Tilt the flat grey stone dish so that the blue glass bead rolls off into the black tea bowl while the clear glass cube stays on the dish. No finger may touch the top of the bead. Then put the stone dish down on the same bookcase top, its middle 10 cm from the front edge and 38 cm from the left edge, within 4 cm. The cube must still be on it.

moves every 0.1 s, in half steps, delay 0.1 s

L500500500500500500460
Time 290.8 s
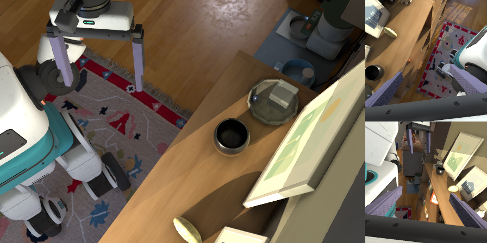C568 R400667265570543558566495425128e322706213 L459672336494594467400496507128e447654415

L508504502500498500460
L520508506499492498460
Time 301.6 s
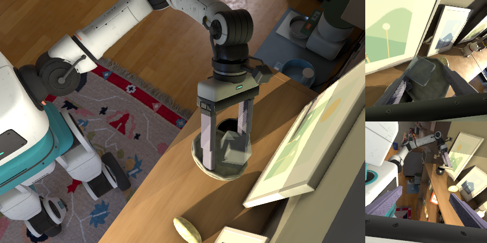C568 R400667265570543558566495425128e322706214 L519698306497571430429449451090e482685406

L503486505480500522500
L504484507480500522500
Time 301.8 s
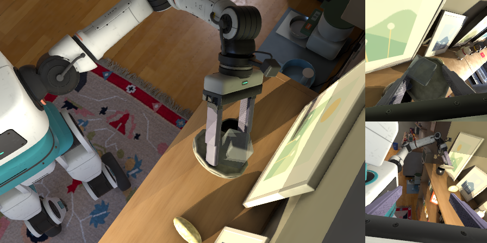C568 R400667265570543558566495425128e322706214 L520696306492565425434440455086e482688407

L505484508480498522500
L504486507479498520500
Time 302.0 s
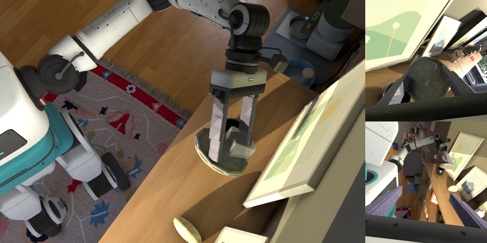C568 R400667265570543558566495425128e322706214 L520695307487559420439431460086e481688408

L503490505485500514500
L503492505491500508500
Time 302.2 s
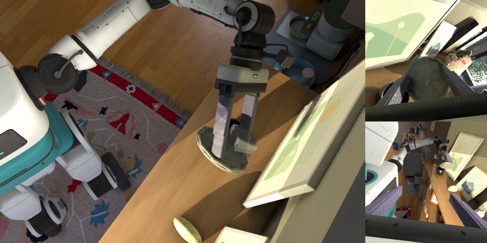C568 R400667265570543558566495425128e322706214 L521694307483551416445424465086e480689409

L499496503496500505500
L498496501
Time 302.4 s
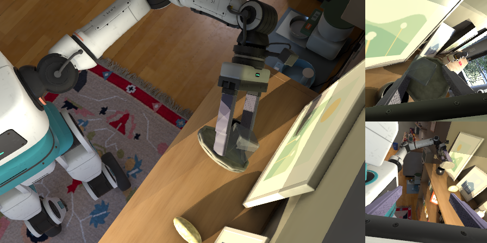C568 R400667265570543558566495425128e322706214 L521694308481549415447422467086e480689410

hold
hold
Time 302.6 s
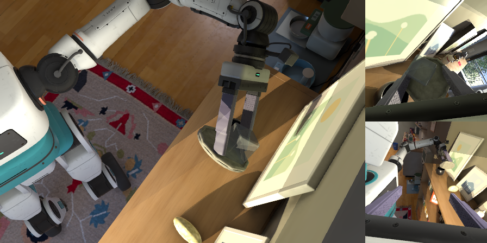C568 R400667265570543558566495425128e322706214 L521694308481549415447422467086e480689410

hold
hold
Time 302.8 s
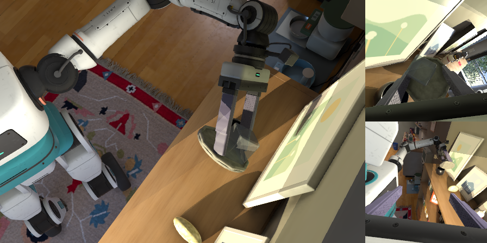C568 R400667265570543558566495425128e322706214 L521694308481549415447422467086e480689410

hold
hold
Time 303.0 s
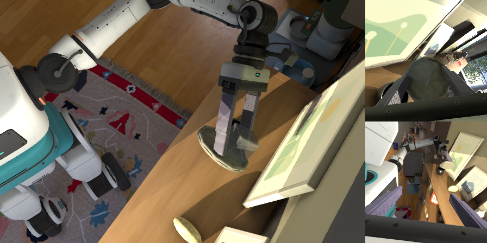C568 R400667265570543558566495425128e322706214 L521694308481549415447422467086e480689410

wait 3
L498498501502500496500
L496500498506500491500
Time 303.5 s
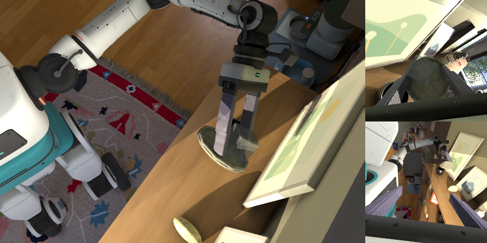C568 R400667265570543558566495425128e322706214 L521694308481549415447422467086e480689410

L492504495514500484500
L490506492520500478500
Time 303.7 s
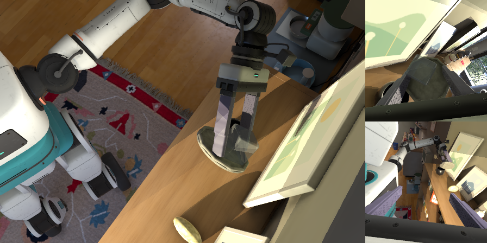C568 R400667265570543558566495425128e322706214 L521694307484553417444426464086e480689409

L487508491523500476500
L482510490525500475500
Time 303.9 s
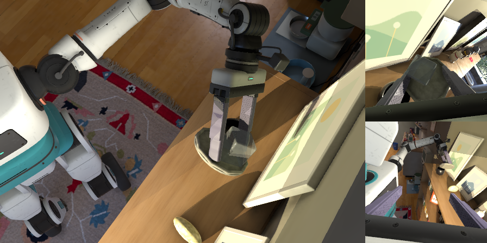C568 R400667265570543558566495425128e322706214 L520695306489561422437435458086e481688408

L481512488524500474500e512500485
L478510488521500473500e509494487
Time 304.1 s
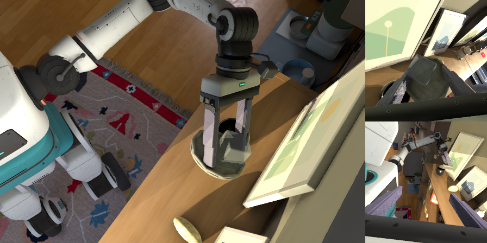C568 R400667265570543558566495425128e322706214 L518697305495570428432446451086e482688407

L474510485522500475500e499470491
L472512485524500474500
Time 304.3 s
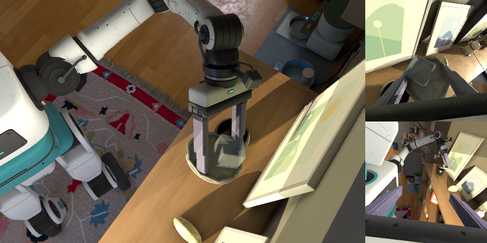C568 R400667265570543558566495425128e322706214 L516699304501574433428454448092e483687405

L468512482524502474500
L465510482522502475500
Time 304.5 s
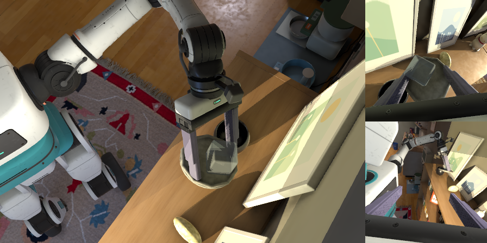C568 R400667265570543558566495425128e322706214 L512701302511581442423470444092e482681405

L462514481522500475500
L461518479522500475500
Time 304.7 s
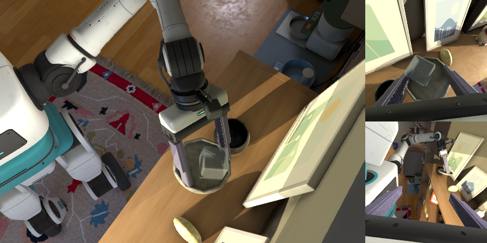C568 R400667265570543558566495425128e322706214 L509703300519584450421483442092e479672403

L466538483516502481500
L475558487510502489500
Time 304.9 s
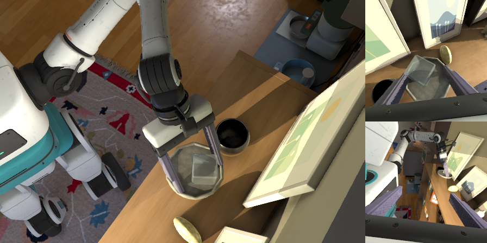C568 R400667265570543558566495425128e322706214 L504706298527586457419496441092e476663400

L488570496504500495500
L496566500
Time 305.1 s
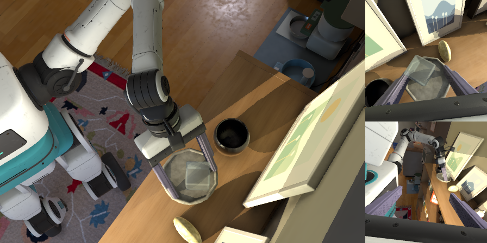C568 R400667265570543558566495425128e322706214 L502714296529587460419500441092e475661399

L498550501
L498532501
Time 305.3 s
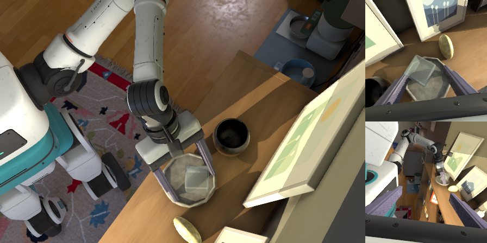C568 R400667265570543558566495425128e322706214 L502721296530587460419500441092e477662399

L498518501
L499508503
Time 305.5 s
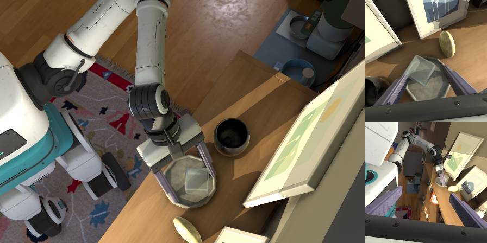C568 R400667265570543558566495425128e322706214 L502725296530586459419500441092e478664399

L499502503
hold
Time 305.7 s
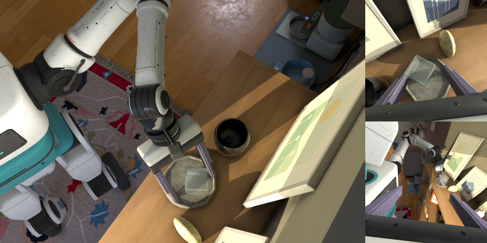C568 R400667265570543558566495425128e322706214 L502725296530586459419500441092e478665399

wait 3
L499504503
hold
hold
L499504503501500502490
L499504503501500502490
L499504503501500502490
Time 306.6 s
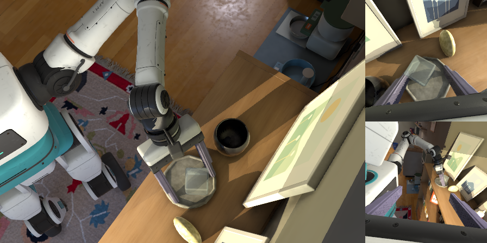C568 R400667265570543558566495425128e322706214 L502725297530586459419500441092e478665399

hold
hold
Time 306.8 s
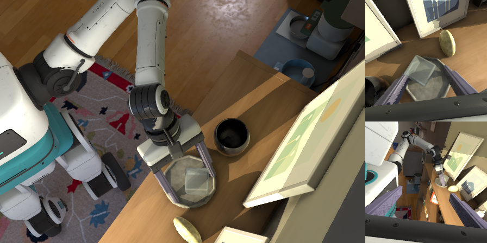C568 R400667265570543558566495425128e322706214 L502725297530586459419500441083e478665399

L500504500501500502496
L501498502
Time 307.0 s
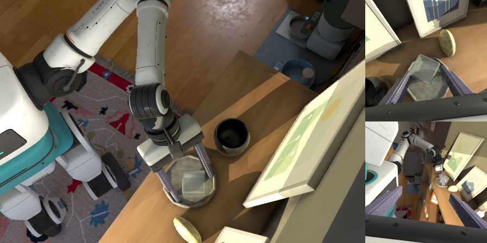C568 R400667265570543558566495425128e322706214 L502725297530586459419500441078e478665399

L501490502
L500474504
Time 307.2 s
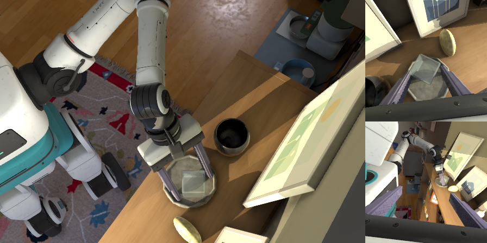C568 R400667265570543558566495425128e322706214 L502725297529587460419500441078e478665399

L495454508
L489438516499500498540
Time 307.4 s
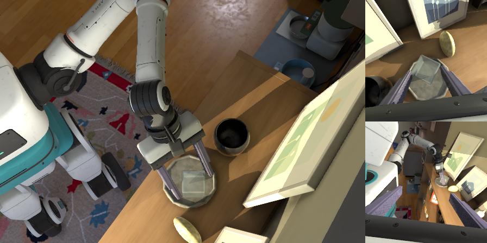C568 R400667265570543558566495425128e322706214 L502721298529587459419500441078e477665400

L481432526500500500540
L475432532500500500540
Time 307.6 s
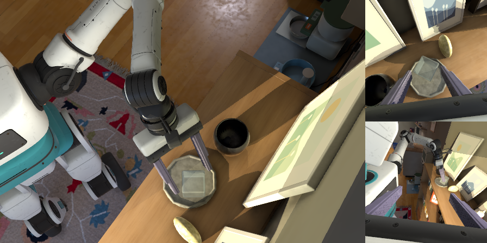C568 R400667265570543558566495425128e322706214 L500714300530586459419500441082e475664401

L473438536500500500535
L475450535
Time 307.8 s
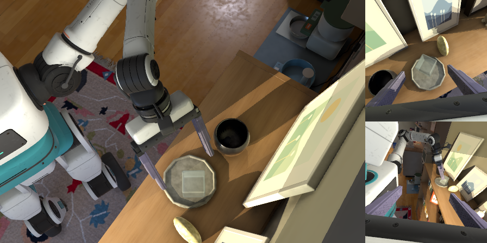C568 R400667265570543558566495425128e322706214 L498707303530586459419500441125e473663404

L481468526
L491484515
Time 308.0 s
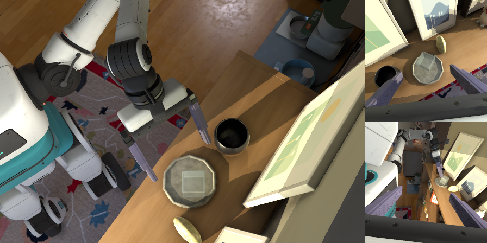C568 R400667265570543558566495425128e322706214 L495702307530586459419500441128e471664407

hold
L500500500
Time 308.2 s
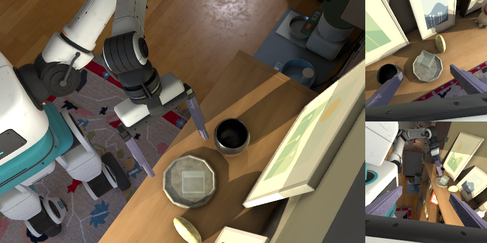C568 R400667265570543558566495425128e322706214 L494700308529586459419500441128e470664408

hold
hold
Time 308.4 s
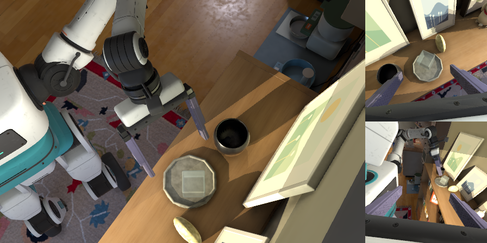C568 R400667265570543558566495425128e322706214 L494701308529586459419500441128e470664408

L500500500
hold
L502498499
L501498497
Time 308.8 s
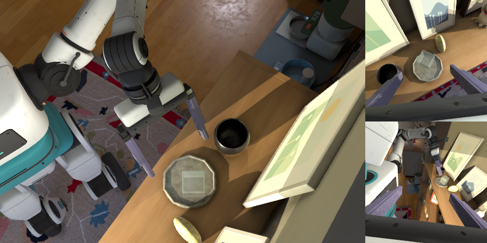C568 R400667265570543558566495425128e322706214 L494700308529586459419500441128e470664408

hold
hold
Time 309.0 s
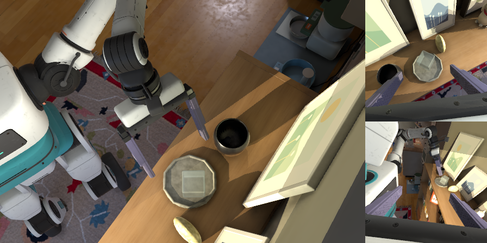C568 R400667265570543558566495425128e322706214 L494700308529586459419500441128e470663407

hold
hold
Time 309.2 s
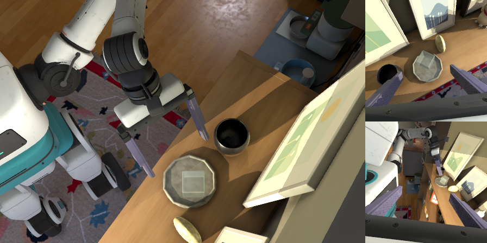C568 R400667265570543558566495425128e322706214 L494700308529586459419500441128e470663407

hold
hold
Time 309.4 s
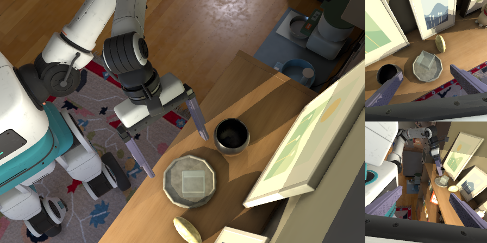C568 R400667265570543558566495425128e322706214 L494700308529586459419500441128e470663407

hold
hold
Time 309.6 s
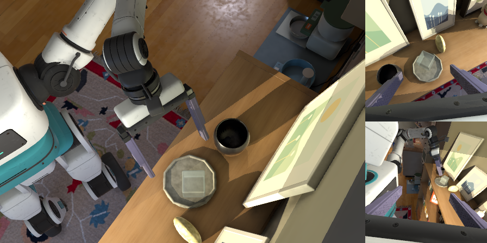C568 R400667265570543558566495425128e322706214 L494700308529586459419500441128e470663407

hold
hold
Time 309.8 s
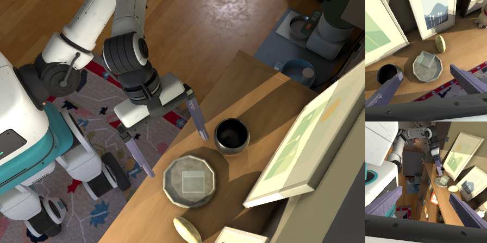C568 R400667265570543558566495425128e322706214 L494700308529586459419500441128e470663407

done
